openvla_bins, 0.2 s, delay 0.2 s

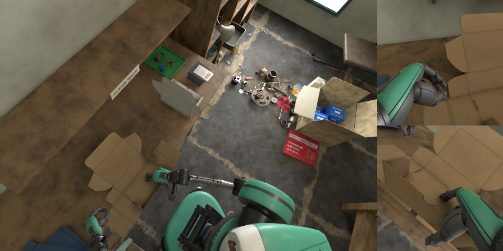R -171 312 1100, -24 49 84, -93 -37 -4, 96, tips 16 -8 124, 24 104 125, 6 106 125, -10 40 66, -21 39 59. L -393 406 959, 15 -18 97, 86 51 -4, 4, tips 16 -37 125, 23 -56 126, 7 -57 125, -10 -40 66, -21 -39 60. Base. Camera 1965, 13 -37 -92

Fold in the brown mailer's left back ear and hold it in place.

128 128 128 128 128 128 248 128 128 128 128 128 128 128 128 128 128 128 128 128 128 128 123 118 150 132 129 122 11 128 128 128 128 128 128 128 128 128 128 128 128 128 128 128 128 128 128
